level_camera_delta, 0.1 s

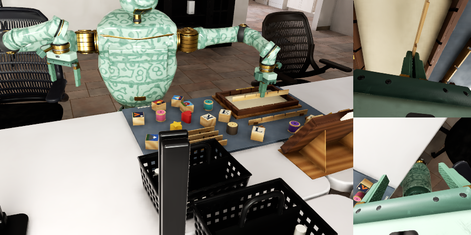R -435 486 1149, 0 100 -1, -93 0 38, 110. L 421 608 1325, -2 100 -2, 36 -1 -93, 3. Base. Camera 681, 1 49 87, 100 -3 0

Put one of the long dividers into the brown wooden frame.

R500500500 L499501503500500500497 B500500500
